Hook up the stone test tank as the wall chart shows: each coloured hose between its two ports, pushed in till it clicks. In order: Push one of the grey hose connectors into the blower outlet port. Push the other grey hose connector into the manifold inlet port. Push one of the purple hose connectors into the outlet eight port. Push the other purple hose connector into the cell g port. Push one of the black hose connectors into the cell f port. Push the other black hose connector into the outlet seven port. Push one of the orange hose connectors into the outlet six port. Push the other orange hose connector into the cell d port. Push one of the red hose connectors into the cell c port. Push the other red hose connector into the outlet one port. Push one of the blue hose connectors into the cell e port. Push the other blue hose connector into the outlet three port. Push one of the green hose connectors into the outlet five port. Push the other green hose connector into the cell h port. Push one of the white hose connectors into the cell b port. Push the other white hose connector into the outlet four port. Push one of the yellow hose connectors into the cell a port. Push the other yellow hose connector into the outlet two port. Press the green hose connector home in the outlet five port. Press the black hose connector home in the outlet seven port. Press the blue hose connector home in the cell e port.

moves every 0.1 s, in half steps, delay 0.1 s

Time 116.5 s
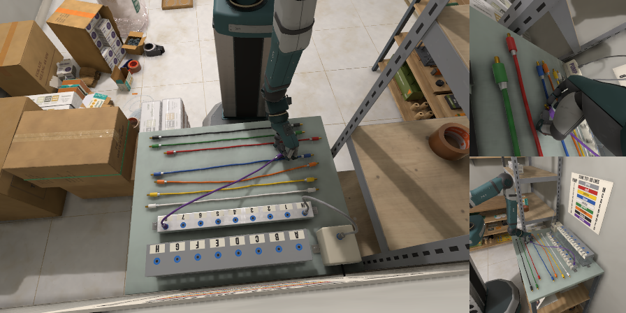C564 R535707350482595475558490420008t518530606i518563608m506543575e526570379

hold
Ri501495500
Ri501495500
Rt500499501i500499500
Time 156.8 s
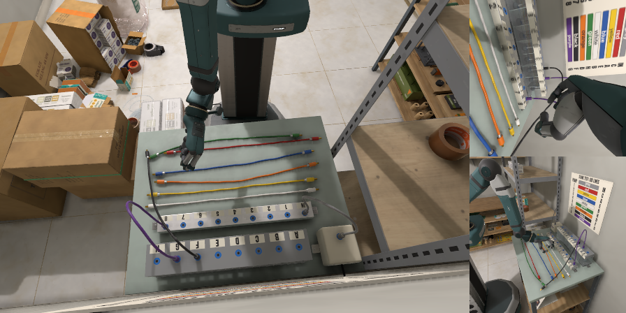C564 R454670327445576466524475406013t518527606i517567608m506543574e480549392

R446510528498538459500
R444510529496540459500
R440510530495542462500
R440510530495542462500
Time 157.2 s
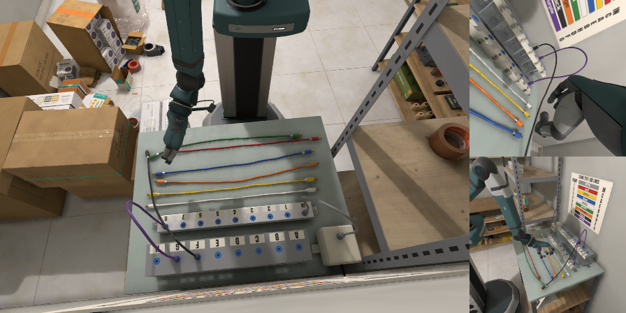C564 R444673334463590478487471405013t518527606i517567608m506543574e474548396

R441510532495542462500
R439510532494544464500
R441512532492544465500
R442514529492544465500
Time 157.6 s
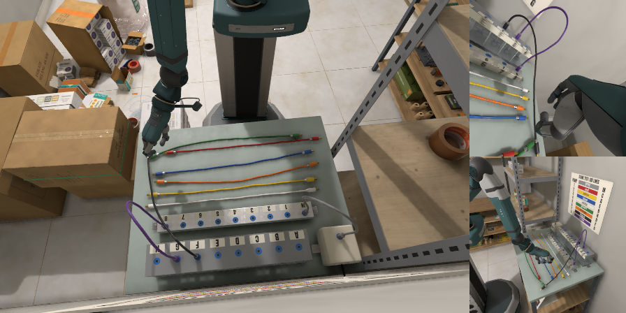C564 R432675340483597482451476416013t518527606i517567608m506543574e467548400

R447514526492544465500
R455516524492544465500
R459520522491540469500
R461528522493534475500
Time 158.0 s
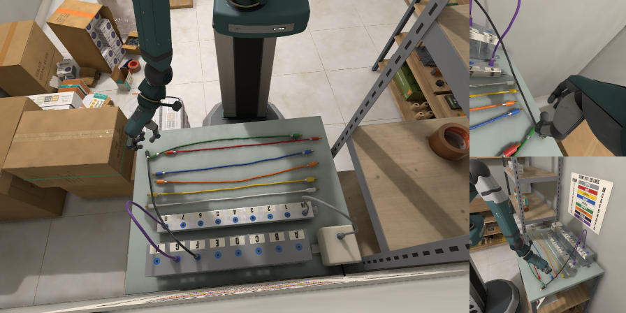C564 R422679345503597477422488439013t518527606i517567608m506543574e461550403

R462544521496524487500
R466562520499512496500
R477572513500506500500
R487572506
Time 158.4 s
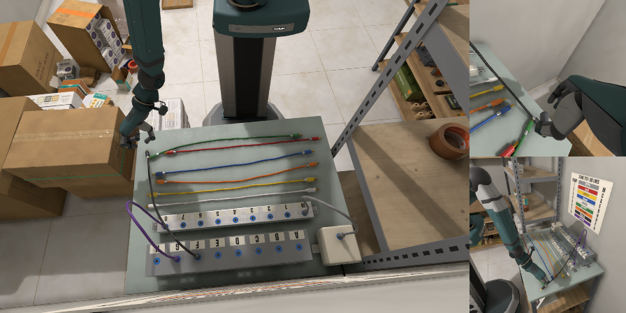C564 R415688349510596473411496454013t518527606i517567608m506543574e454557402

R495546504
hold
hold
hold
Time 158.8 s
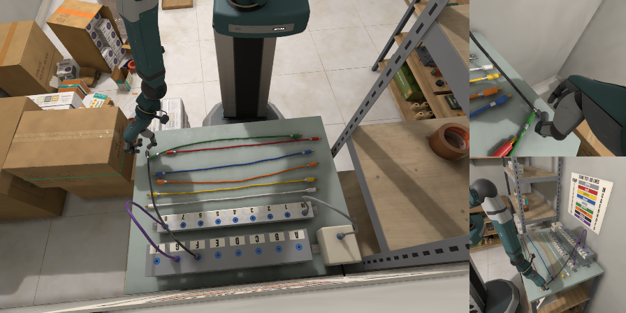C564 R414698350510596473410496456013t518527606i517567608m506543574e450565399

hold
R500518500498504499500
R499532502493506498500
R498536501496506499500
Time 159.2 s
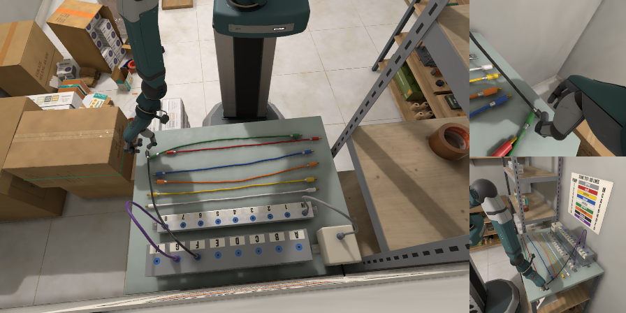C564 R414700350510595471410496457013t518527606i517567608m506543574e449568398

R500530500498502499500
R500526500
R501524502
R501516502
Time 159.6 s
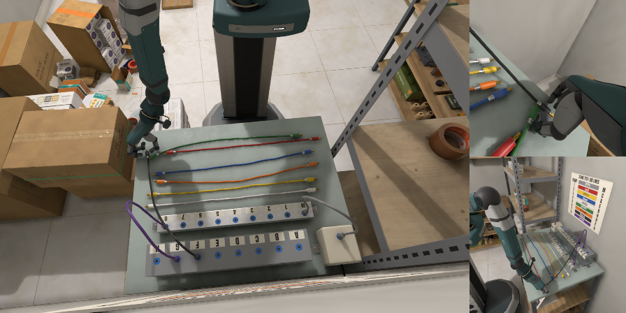C564 R414706350510595469409496459013t518527606i517567608m506543574e448573396

hold
Rt499499501
hold
Rt499504501i500495500
Ri501495500
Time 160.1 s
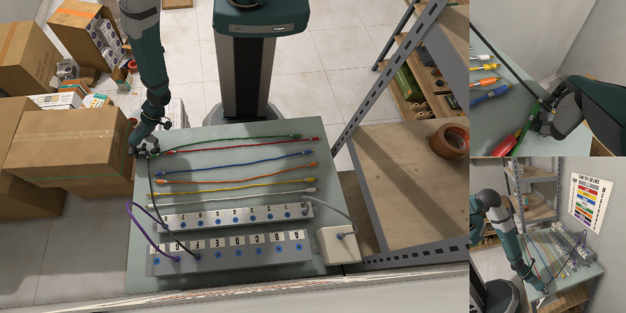C564 R414707350510595470409496459012t518528606i517567608m506543574e447574396

Ri501495500
Ri501495500
Rt499502501i500495500
Rt499502501i500495500
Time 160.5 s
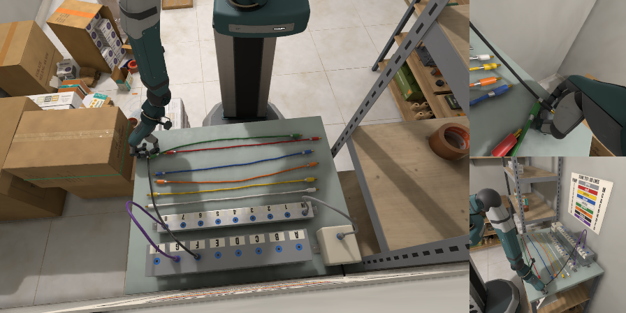C564 R414707350510595470409496459006t518531606i518560608m506543574e447574396

Rt500503501i501495500
Rt499499500i500499499
Rt500504498i501495497m500500499
Rt500509496i501491494m500500497
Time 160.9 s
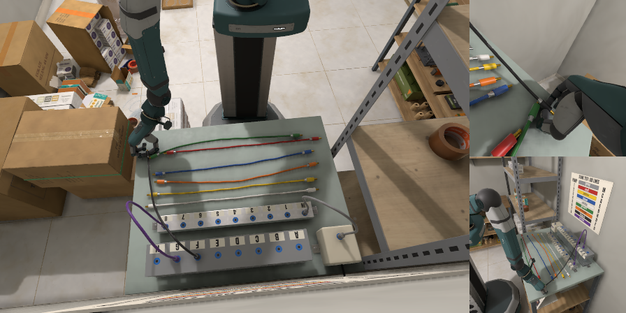C564 R414707350510595470409496459004t518532606i518558608m506543574e447574396

Rt501512495i502489493
Rm500500497
Rt501512495i503488493m500500497
Rm500500497
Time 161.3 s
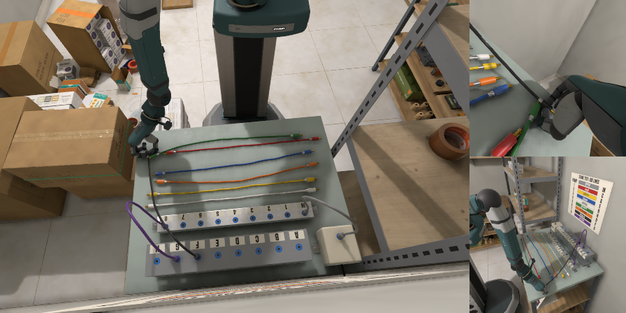C564 R414708350510595470409496459001t518534605i519557607m506544571e447574396

Rt501511495m500500497
R498498499t501510496i503488494m500500497
R498484501t500509496i502489494m500500497
R497470503500500500500t500507497i502491495m500500497
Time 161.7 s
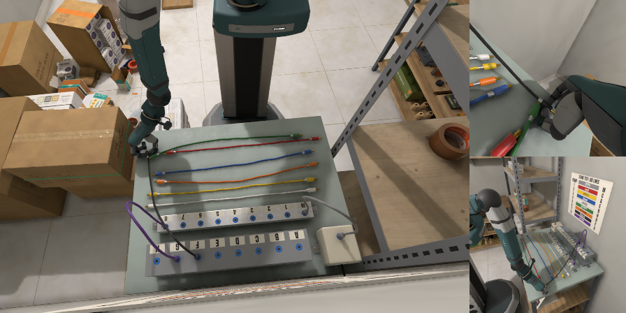C564 R414707350510595470409496459001t518535605i518557608m506544567e447574396

R489472518502500501500t500503499i501494497m500500497
R482488530507500502500t500502499i501495498m500501498
R484512525
R493530512502500501500m500501499
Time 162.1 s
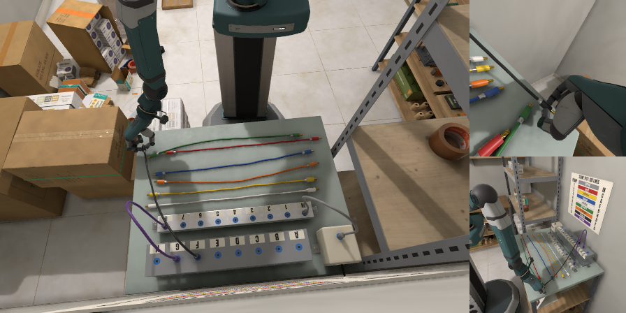C564 R411703355508596472409496459002t518534606i518557609m506544563e447569399

R497524503
R498508501
hold
Rm500500501
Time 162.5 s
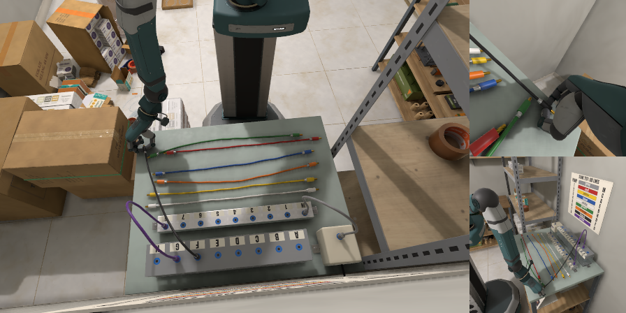C564 R410707355508596473409496459002t518534606i518557609m506545563e445573399

hold
Rt500501499i500496498
R500498500t500501500i500499500m500500499
Rt500498500i500501500m500500499
R500496500t500496501i500503499
R500492500t499493500i499508499m500500501
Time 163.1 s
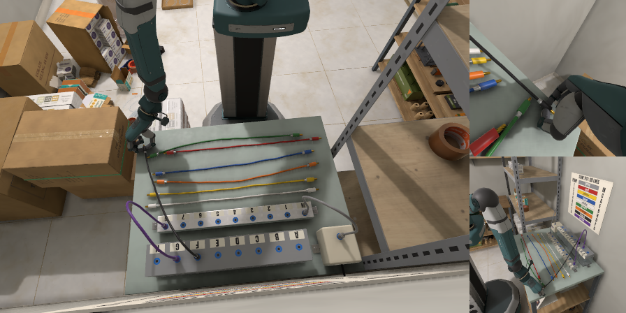C564 R410707355508596473409496459004t518532606i518559609m506545563e446573399

R500480500t499488500i499514499m500499505
R500468500t499493499i499510499m500499506
R500456500t500498500i500504500m500500506
R500458500m500500506
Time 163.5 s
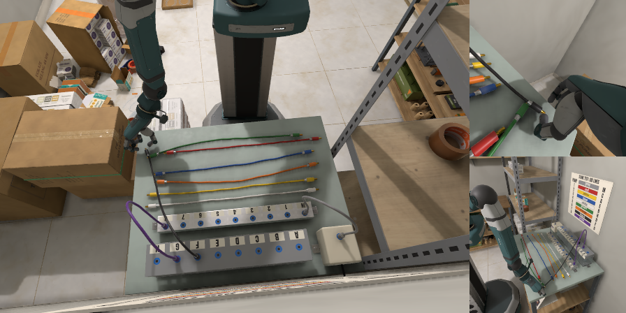C564 R410703355508596473409496459020t517522606i517570608m506544567e447569400

R500474500i500499500m500500505
hold
Rm500500502
hold
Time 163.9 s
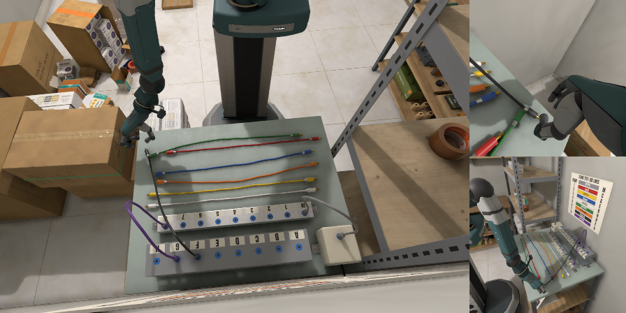C564 R410697356508596473409496459018t517524607i517570608m506544573e448564402

hold
R507498488510482507500t500505500i500495500
R512496478521466515500
R515494473524458518500t500503500i500498500
R515492473522458519500t501504498i501496498m500500499
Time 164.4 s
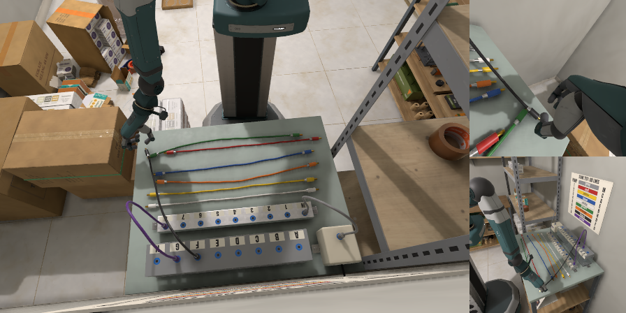C564 R411697354506598481415495448013t517527607i517567608m506544574e450563401

R515494473522458519500t500501500i500499500m499500500
R516496475522460517500t500502498i501495498m500500499
R510496485514474511500t500499501i500501501m500500501
hold
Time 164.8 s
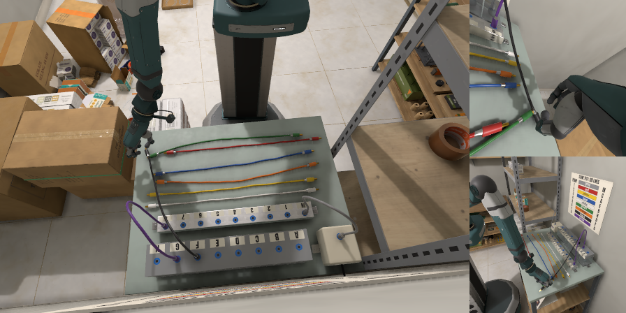C564 R414696349496600498435496424009t517530606i518564607m506544574e453562398

R502500499m500500501
hold
hold
hold
hold
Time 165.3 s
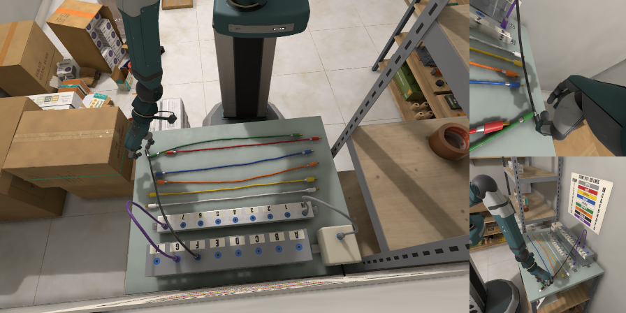C564 R414696348494600500439496421010t518529607i518565608m506544574e454562398

R496504509491516492500t500498500i500502500
R493508519483534484500
R492510523480540481500
R492510521480538483500
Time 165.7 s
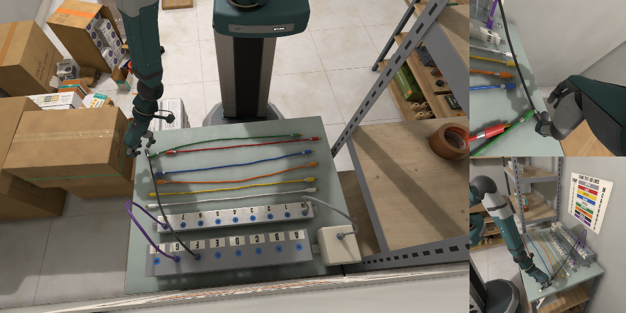C564 R414697351502600490424495435013t518528607i518567608m506544574e452563399

R494508514488524489500
hold
hold
R500498500500500500500
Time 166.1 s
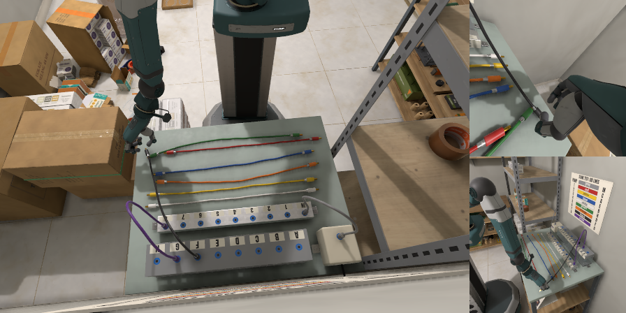C564 R413698352506599485418496443013t518527607i518567608m506544574e451564399

hold
hold
hold
R498518501496504499500
R496534501493510498500
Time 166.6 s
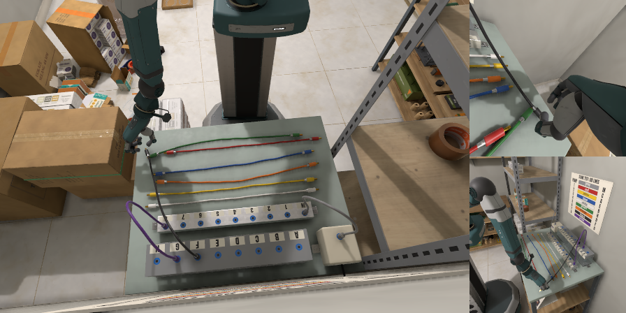C564 R413698352506599485418496443013t518527607i518567608m506544574e451564400

R496536501495508497500
R498530499
R500526500
R501524502
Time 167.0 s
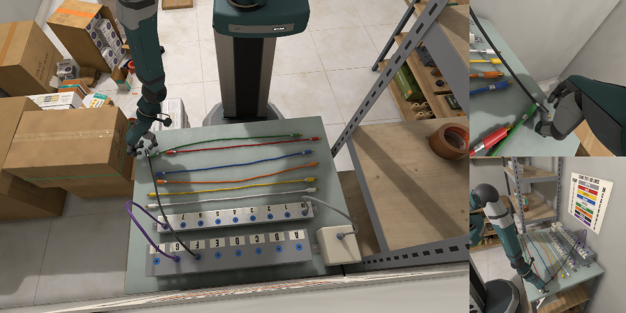C564 R413704352507598481415496447013t518527607i518567608m506544574e448570398

R498514501
R500506500
hold
Rt499499500
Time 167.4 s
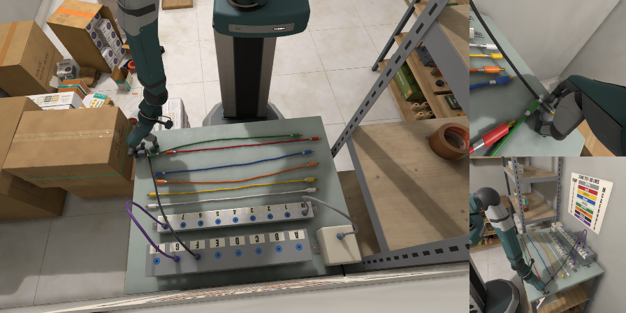C564 R413707352507598481415496447013t518528606i518567608m506544574e447573397

Rt500505501i500495500
hold
Rt500504501i500495500
Rt500502500i501495500
Ri501495500
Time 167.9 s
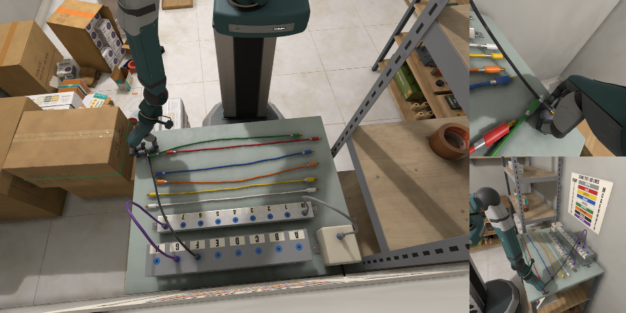C564 R413707352507598481415496447007t518531606i518562608m506544574e447573397

Rt500502500i501495500
Rt499503501i500495500
Rt500501500i500498499
Rt500505498i501494496m500500497
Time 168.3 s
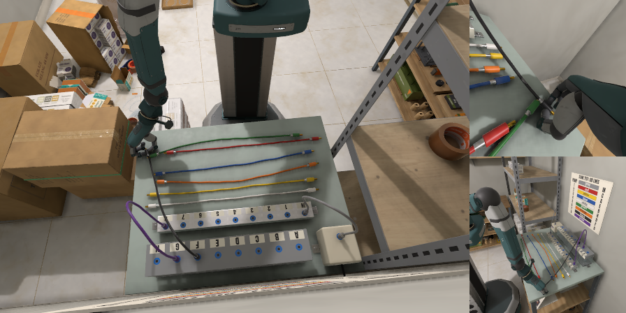C564 R413707352507598481415496447003t518533606i518558609m506544574e447573397

Rt501510495i502490493
Rt501511495i502489493m500500497
Rt501512495i502488494m500500497
Rm500500497
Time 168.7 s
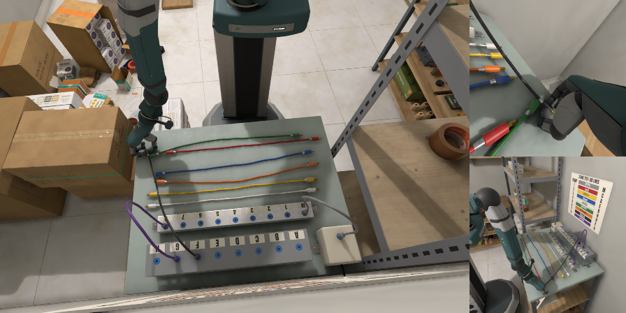C564 R413708352507598481415496447001t518534605i519557607m506544571e447573397

Rm500500497
Ri503488493m500500497
R500500500
R498484501t500510496i502489494m500500497
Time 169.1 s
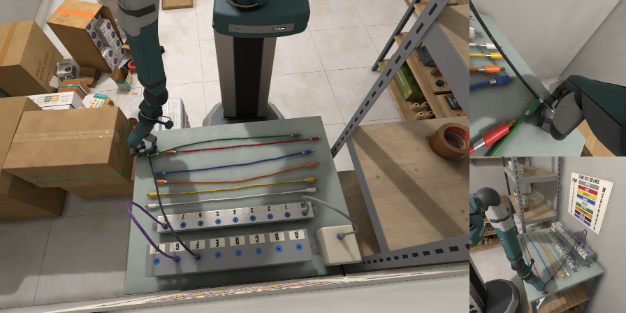C564 R413708352507598481415496447001t518534605i518557608m506544567e447573397

R497470505t500508496i502491495m500500497
R491472519502500501500t500504498i501494497m500500497
R485488534505500503500t501503499i501495498m500501498
R485512527505500503500
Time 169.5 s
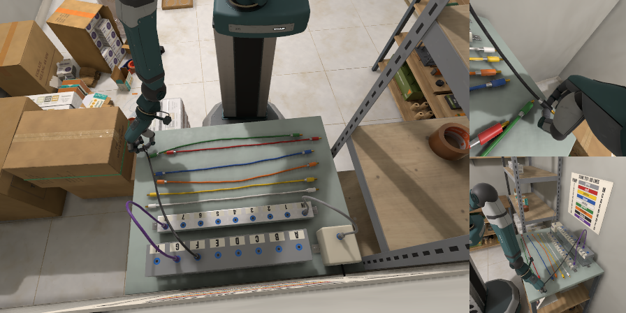C564 R411703355506598482415496447001t518534606i518557608m506544564e448569399

R493528512t500503499i501495497
R497524503
hold
hold
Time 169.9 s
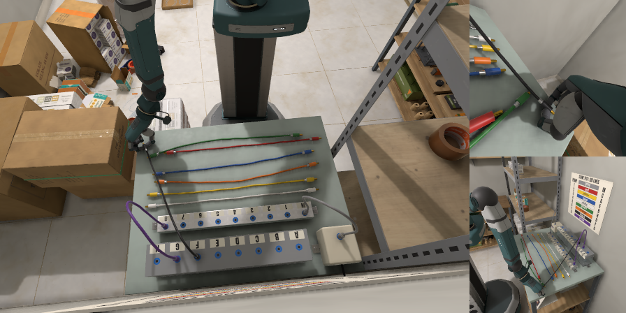C564 R410707358505599484415496447002t518534606i518557608m506545563e446571399

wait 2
Rt500502499i500497499
R500498500t500501500i500499500
R500496500t500498500i500502500
R500494500t500496500i500504499
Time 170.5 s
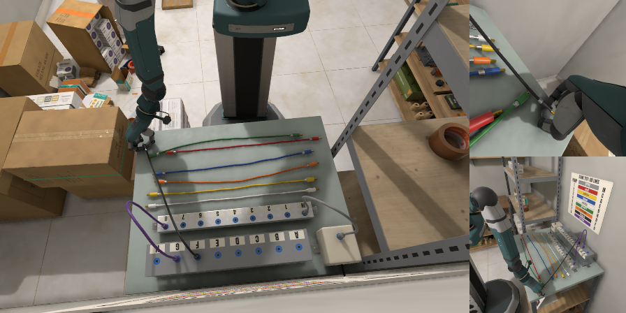C564 R410707358505599484415496447003t518534607i518558609m506545563e445572400

R500482500t499492500i499509499m500500502
R500470500t499489501i498512499m500499506
R500458500t500494501i499508500m500500506
R500456500t500498500m500500506
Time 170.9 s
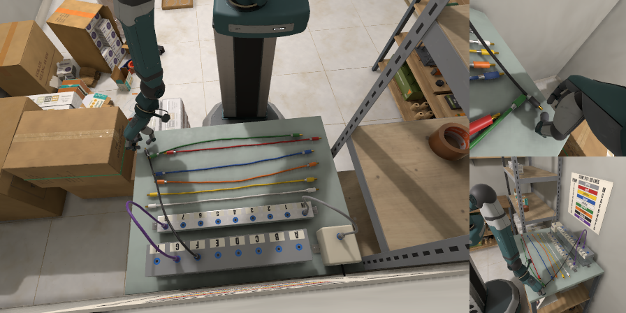C564 R410703358505599484415496447015t517525607i517567608m506544565e446568400

R500470500t500501499m500500505
Rm500499504
Rm500499503
hold
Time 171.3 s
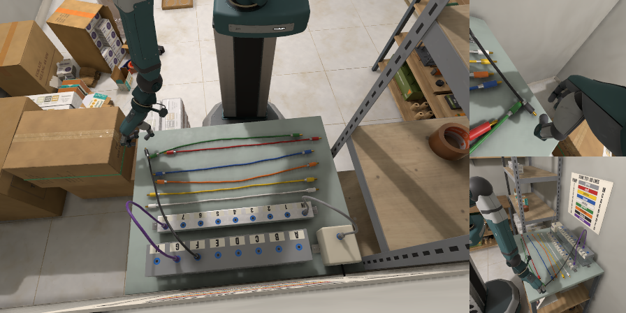C564 R410697358505599484415495447019t517523607i517570608m506544573e448563402

Rm500500501
hold
hold
R511498480508484506500t501505500i501495500
R520496461516466512500
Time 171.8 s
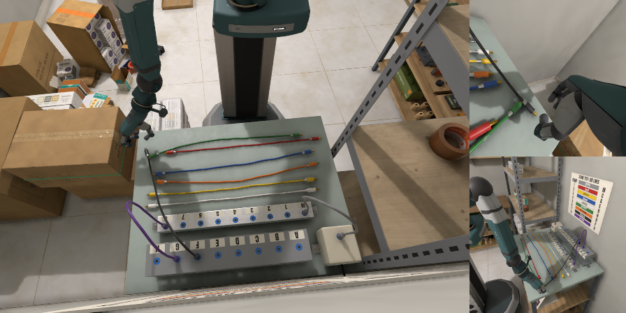C564 R410697357505599484416496446018t517524606i517570608m506543574e448563402

R522494454520458517500
R521494456517460516500t500501499i500498499
R514496471511474509500t500505498i501493497m500500497
R507498488t500499499i500498499m499500500
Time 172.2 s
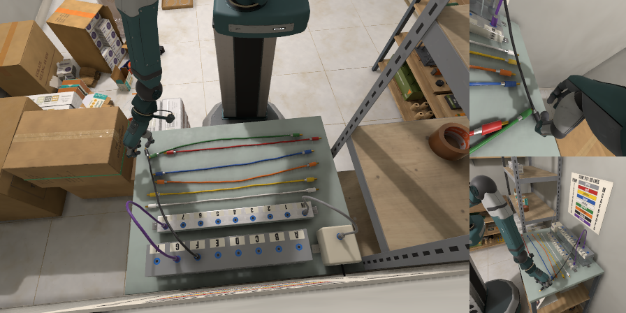C564 R414696349496600498435496424011t518529606i518565607m506543574e453563399

Rt500504499i500495498m500500498
Rt500498501i499503501m500500502
hold
Rt500498501i499504502
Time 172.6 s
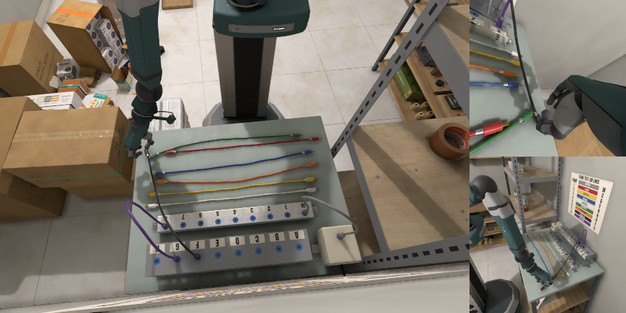C564 R414696348496600499436496423009t518530606i518563607m506543574e453562398

hold
hold
R500516500
R500530500
R500534500501498502500
